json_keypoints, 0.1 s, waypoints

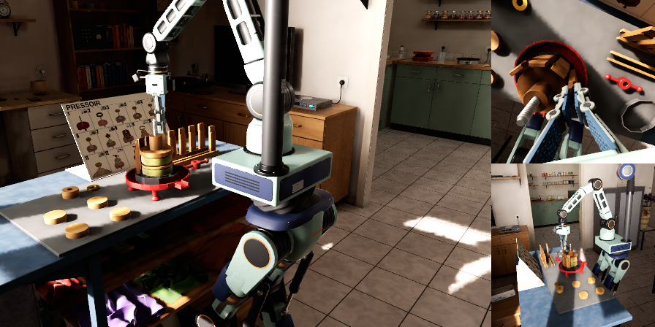R 460 46 1011, 0 0 -100, 59 -81 0, 7. Base. Camera -650 911 1363, 61 -72 -33, -76 -65 1
{"arm": {"points": [459.2, 46.2, 1130.7, 451.8, 57.0, 1010.7, 467.5, 35.6, 1010.8]}, "base": [0.0, 0.0, 0.000]}

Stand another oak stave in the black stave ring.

{"arm": {"points": [457.4, 48.9, 1128.6, 452.4, 56.9, 1008.5, 464.0, 40.6, 1008.7]}, "base": [-0.1, 0.2, 0.000]}
